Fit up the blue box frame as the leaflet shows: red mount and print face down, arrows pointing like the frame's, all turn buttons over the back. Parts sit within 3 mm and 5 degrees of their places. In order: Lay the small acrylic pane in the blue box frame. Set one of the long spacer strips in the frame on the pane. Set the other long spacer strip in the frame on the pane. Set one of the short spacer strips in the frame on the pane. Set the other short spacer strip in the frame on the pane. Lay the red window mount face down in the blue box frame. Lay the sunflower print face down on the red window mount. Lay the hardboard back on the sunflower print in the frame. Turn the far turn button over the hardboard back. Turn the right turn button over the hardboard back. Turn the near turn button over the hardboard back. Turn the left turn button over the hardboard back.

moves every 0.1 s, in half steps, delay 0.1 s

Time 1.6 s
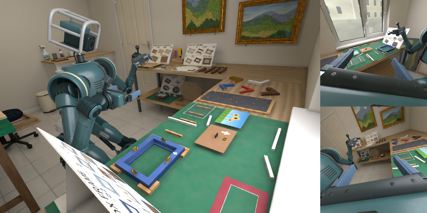C525 R459560428541507591590511458110e398619392 L468553550535507407410530468110e414616605

hold
R492500507
R482500516
R466500525
R453500535
R456500536
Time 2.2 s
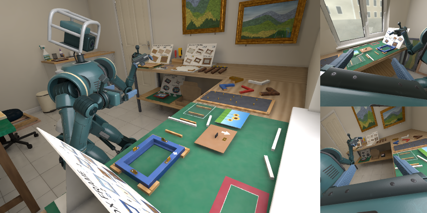C525 R454560432541507591590511458110e396621393 L468553549535507407410530468110e414616605

R467500527
R480500517
hold
hold
hold
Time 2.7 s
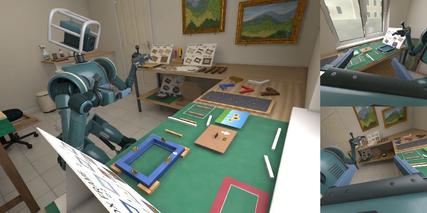C525 R448560437541507591590511458110e392623395 L468553550535507407410530468110e414616605

R500496500 L500496500
R500486500e501486502 L500486500e500486500
R500474500e499472503 L500472500e499472498
R499462498e501462502 L500462500e500462500
R500452500e506454494 L500452500e505454504
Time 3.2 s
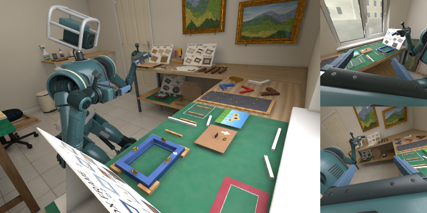C525 R448555437541507591590511458110e393620395 L468548550535507407410530468110e415612605

R500452500e505454492 L500452500e505454504
R500458500e501458497 L500458500e501458502
R500460500e500460500 L500460500e500460500
R500460500e500460500 L500460500e499460498
R500458500e502460499 L500458500e500460500
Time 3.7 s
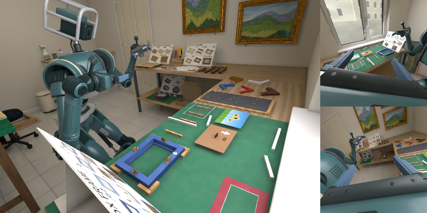C525 R448543437541507591590511458110e393608394 L468536550535507407410530468110e415600606

R500460500e500460500 L500460500e500460500
R500462500e498462501 L500462500e497462499
R500460500e500460500 L500460500e500460500
R500460500e500460500 L500460500e500460500
R500462500e498460501 L500462500e499462498
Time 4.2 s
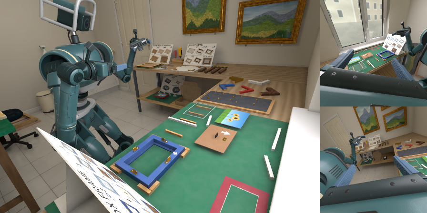C525 R448531437541507591590511458110e393597394 L468525550535507407410530468110e415589606

R500468500e495466508 L500468500e495466496
R500480500e493476511 L500480500e493476492
L500492500
hold
hold
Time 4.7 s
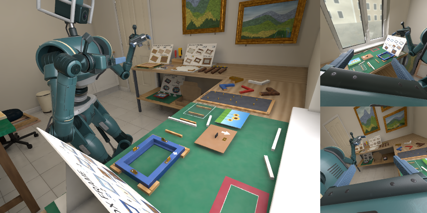C525 R448526437541507591590511458110e392589396 L468519550535507407410530468110e414582605

hold
hold
B500500498
B502497491
B504493479
R501500497 B506489465
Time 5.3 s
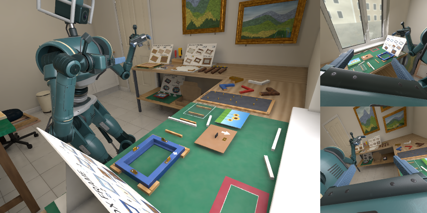C525 R447526437542507591590511458110e392590395 L469519549535507407410530469110e416582604

B507485453
B508482444
B510479435
B511478430
B511477427
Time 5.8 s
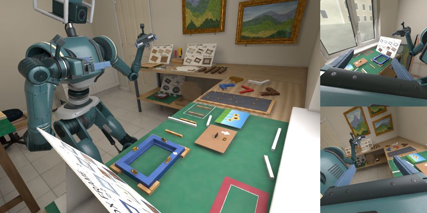C525 R437526415558507581580511441110e375589385 L480519521516507402406530487110e438582586

B510477428
B510477429
B510479436
B509482443
B507485452
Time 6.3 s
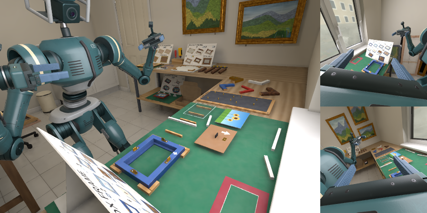C525 R416526388578507562561511422110e348589376 L486519478489507401406530513110e463582553

B506489462
B504493476
B502497489
hold
hold
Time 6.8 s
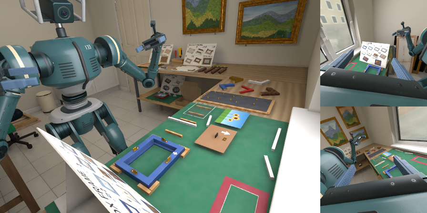C525 R405526378585507552551511415110e335589375 L485519459477507403408530524110e471582536

hold
hold
hold
hold
R504498500500498500500
R511496498499496498500
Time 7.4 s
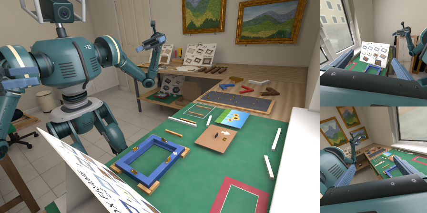C525 R405526378585507552551511415110e336589375 L485519460477507403408530524110e471582536

R517494497500492496500
R523492495500490496500
R530490496500488496500e530490477
R537490496498486497500e537488473
R546490498496484498500
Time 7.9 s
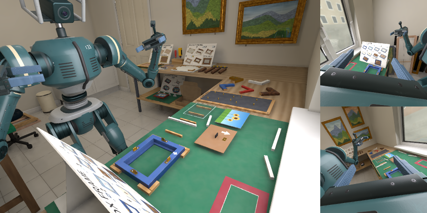C525 R410524377581504559558509419110e340588370 L485519460477507403408530524110e471582536

R552490501496484498500
R556490504497482499500
R561492505494482501500e544468464
R568496508492484502500e543462463
R572500510490484503500e544458464
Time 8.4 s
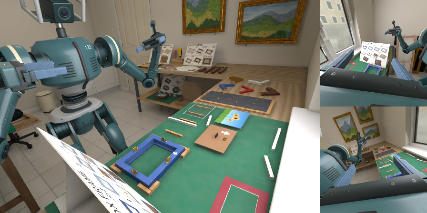C525 R425521378569506572571506430110e353581361 L485519460477507403408530524110e471582536

R576506510487484506500e544452464
R576510510484488508500e543448467
R574516511482490509500e540446469
R571522509482492509500e534444470
R568528501481494511500e530442472
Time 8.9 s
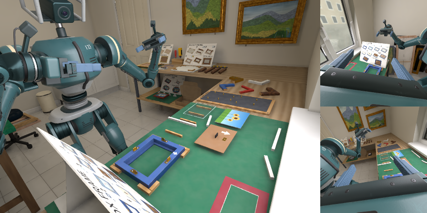C525 R446523381558520579581502441110e365568352 L485519460477507403408530524110e471582536

R562532495479498512500e528440476
R557534489477500512500e523440479
R551534481476502510500e519440481
R545534473476504510500e516440484
R539534467477506512500e512448488
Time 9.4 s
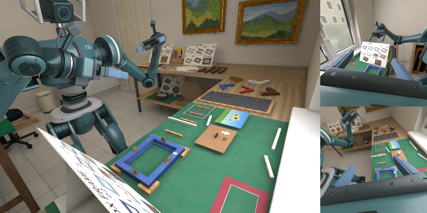C525 R463532379552542574582499443110e373551345 L485519460477507403408530524110e471582536

R531530463478506511500e508450490
R524526462479506508500e502456492
R517522462481506507500e503462493
R512518465485506507500e504466495
R509514469487504506500e501474497
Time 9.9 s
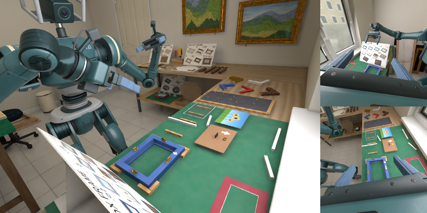C525 R470540369550561562580495440110e375538343 L485519460477507403408530524110e471582536

R506510475490504503500e501478497
R504506484494502501500
hold
hold
hold
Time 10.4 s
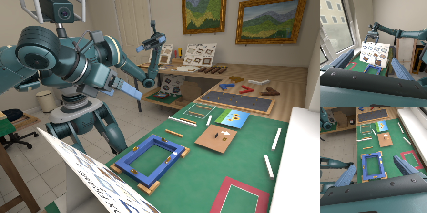C525 R472542363550567555578492438110e375534342 L485519460477507403408530524110e471582536

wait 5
L503500501499500505500
L509502499496500516500e487504510
L517504497493500527500e478506518
R501500502 L524506497490498538500e472508524
L537512499486496550500e462510530
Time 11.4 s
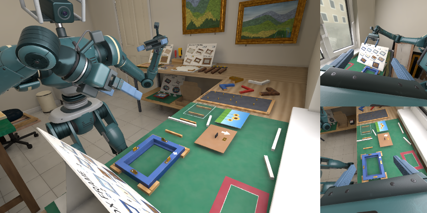C525 R472542364550566555578492438110e375533342 L487519459477500403404517523110e469582538

L551520504484494559500e455510534
R500500500 L568530508483488569500e449506540
L584546515483482576500e445502545
L594566525485476579500e442496547
L602588537487472583500e439490546
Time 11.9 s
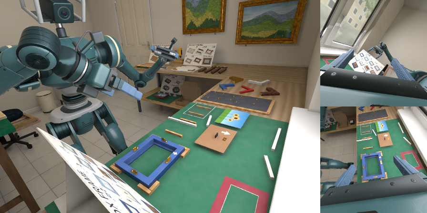C525 R472543364550566555578492438110e375534342 L505529462496475403410458514110e456584548

L605610551488466584500e437484547
L599630564490460581500e440480548
L589648577494456579500e443476546
L573652589497456572500e449472543
L553648596500456563500e454468537
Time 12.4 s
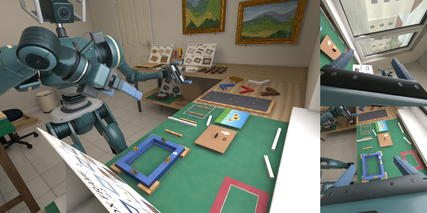C525 R472543364550566555578492438110e375534342 L530559477544480412457410499110e440580561

L533638594503458555500e460468531
L518618587505464546500e469472526
L507592573505472535500e477478521
L501566556503480524500
L498538532503488512500
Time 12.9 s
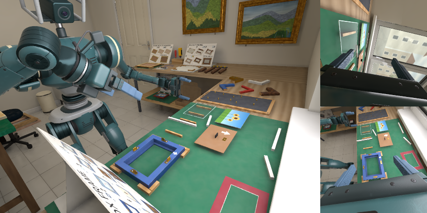C525 R472543364550567555578492438110e375534342 L538593501575510434506401491110e430573569

L500512512
L501502502501498502500
hold
hold
hold
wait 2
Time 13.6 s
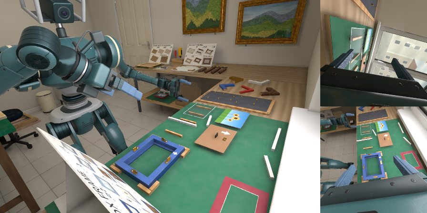C525 R472542364550566555578492438110e375534342 L538598505578516439512401490110e429571570

L503506489500502500500
L507514477
L510520466500502500500
L511524463500502500500
L510524470
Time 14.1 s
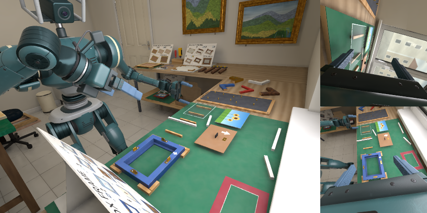C525 R472542364550567555578492438110e375534342 L540602500577516438512401490110e432574567

L509520483
L505510492
L501504497
hold
hold
hold
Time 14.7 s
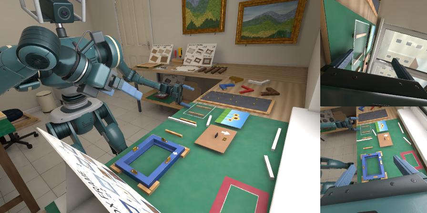C525 R472542364550566555578492438110e375534342 L541605496576516437512401490110e434578564

hold
L501500502
L500500504
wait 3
L500502500
L500504500
L500506500
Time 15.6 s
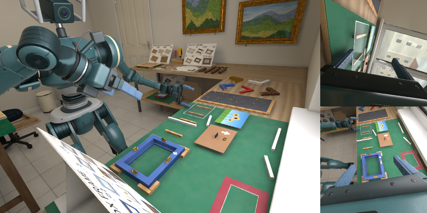C525 R472542364550566555578492438110e375534342 L541605497576516437512401490110e434578564

L500506500
L500506500
L500506500
L500506500
L500506500
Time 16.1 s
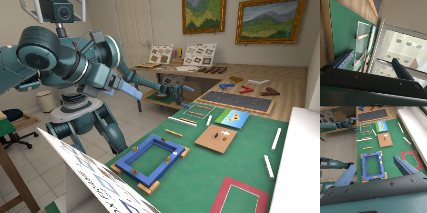C525 R472542364550566555578492438110e375534342 L541607497576516437512401490110e434579563

L500506500
L500500500
hold
hold
hold
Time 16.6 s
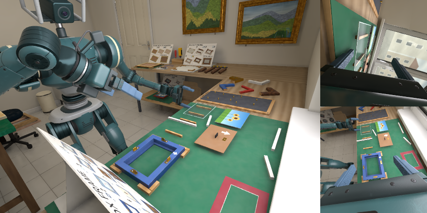C525 R472542364550566555578492438110e375534342 L541607497576516437512401490110e434579563

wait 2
L503500498
L508500493
L516500488
L522500482
L526500477
L529500478
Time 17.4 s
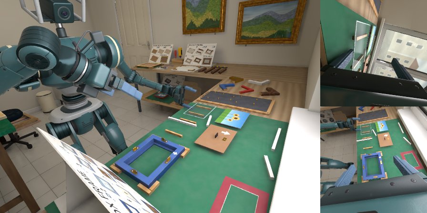C525 R472542364550567555578492438110e375534342 L545607494576516437512401490110e437579562

L528500476
L531500474
L536500471
L540500469499500498460
L524500481500500500460
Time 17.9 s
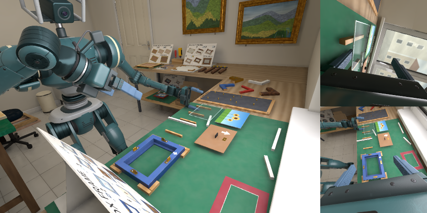C525 R472542364550567555578492438110e375534342 L554607486576516437512401490108e447581558

L506500494500500500460
L499500498500500500460
L500500500500500500460
L500498500500502500460
L500498500500500500460
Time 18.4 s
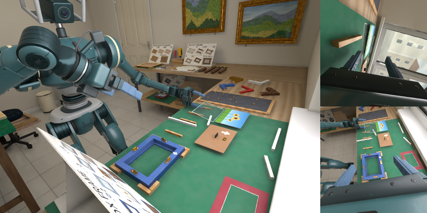C525 R472542364550567555578492438110e375534342 L556607485576515437512401490070e450581555

L500500500500500500460
L500500500500500500460
L500500500500500500460
L500500500500500500460
L500500500500500500465
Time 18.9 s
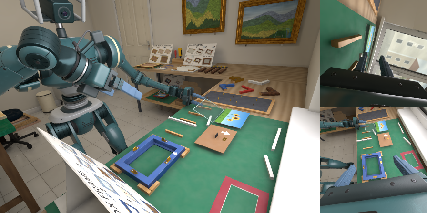C525 R472542364550566555578492438110e375534342 L556607485576515437512401490030e450581556

hold
hold
hold
hold
hold
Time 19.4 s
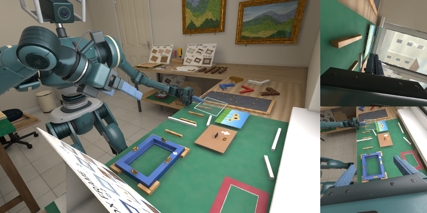C525 R472542364550566555578492438110e375534342 L556607485576516437512401490001e451581556

hold
hold
hold
L499500498
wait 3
L490494487501500502500
L478488471502502503500
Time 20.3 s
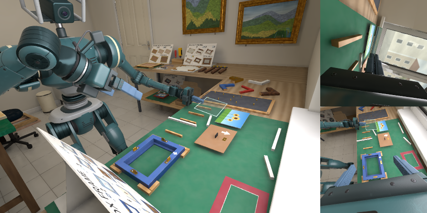C525 R472542364550567555578492438110e375534342 L556607484576516437512401490001e450581556

L463482454502502503500
L451478438503502505500
L437474423504502507500
L428476415504502507500
L423476411504502507500
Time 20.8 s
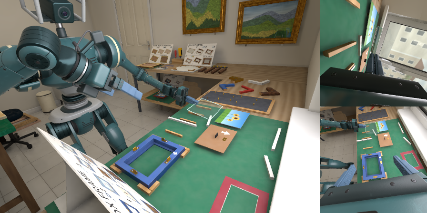C525 R472542364550567555578492438110e375534342 L545602470575521437516402487001e454575559

L423478411505502509500
L420480410505502509500
L422484414507502508500
L421486415507502508500
L420488413507500508500
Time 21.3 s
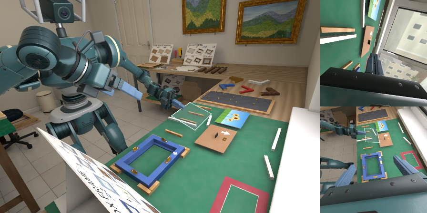C525 R472542364550567555578492438110e375534342 L521596443572531438524405481001e462578552

L420490413508500509500
L420490413509502511500
L421492412509500511500
L421494412509498511500
L421496412510500513500
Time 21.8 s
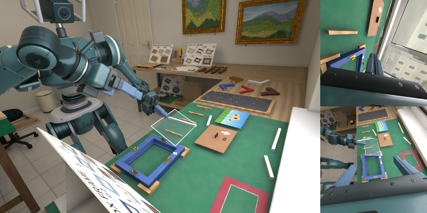C525 R472542364550567555578492438110e375534342 L499594419569543441533410473001e461593526

L425500414513500513500
L434504421514498515500
L444504434513498513500
L459504452509498511500
L472504470508500509500
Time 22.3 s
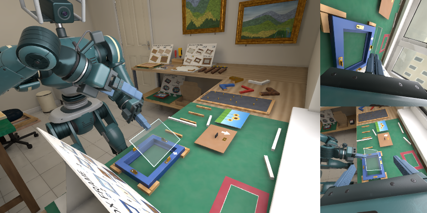C525 R472542364550567555578492438110e375534342 L481594399564557448544418464001e453598494

L487502487
L497500495501500502500
hold
hold
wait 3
L498504501501504497500
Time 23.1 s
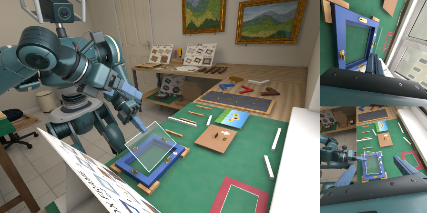C525 R472542364550566555578492438110e375534342 L478595395562561451548421461001e451598487

L497506502502510496500
L497506502504512495500
L496506500504512495500
L497508499
L500510500
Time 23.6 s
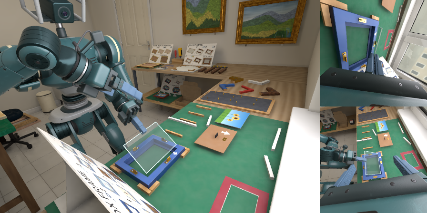C525 R472542364550566555578492438110e375534342 L477596395559561447542421456001e453598490

L500512500
L500510500
L496506498
L495502496
L498502497497498502500
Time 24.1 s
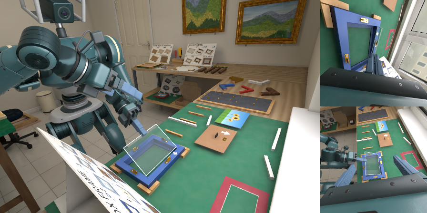C525 R472542364550566555578492438110e375534342 L477599395559561447541421455001e453598491

L500506500496494505500
L500508500494494506500
L502510499491494505500
L503512498493496504500
L505512497
